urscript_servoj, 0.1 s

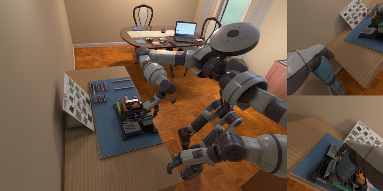R joints 109 39 -92 136 44 -94 96, 561 -21 137, -1 0 -100, 100 -1 -1, 39, tips 22 19 153, 24 102 155, 9 56 78. L joints 56 100 -29 129 86 -49 18, 557 415 237, -1 1 -100, -94 34 1, 119, tips 22 14 152, 30 -130 154, 6 -130 154. Torso joints 428. Base. Camera 918 674 949, -31 -72 -63, -94 33 9
servoj([1.9069, 0.6795, -1.5996, 2.3650, 0.7687, -1.6426, 1.6754]) # right
rq_move(171) # right
set_thumb([0.022, 0.019, 0.153]) # right
set_index([0.024, 0.102, 0.155]) # right
set_middle([0.009, 0.056, 0.078]) # right
servoj([0.9773, 1.7465, -0.5079, 2.2450, 1.4925, -0.8488, 0.3154]) # left
rq_move(0) # left
set_thumb([0.022, 0.014, 0.152]) # left
set_index([0.030, -0.130, 0.154]) # left
set_middle([0.006, -0.130, 0.154]) # left
set_torso([0.428])
set_base([0.000, 0.000, 0.0000])

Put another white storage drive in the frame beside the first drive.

servoj([1.8988, 0.6795, -1.6111, 2.3619, 0.7499, -1.6333, 1.6766]) # right
rq_move(203) # right
set_thumb([0.027, 0.073, 0.134]) # right
set_index([0.030, 0.046, 0.136]) # right
set_base([0.000, 0.000, -0.0003])
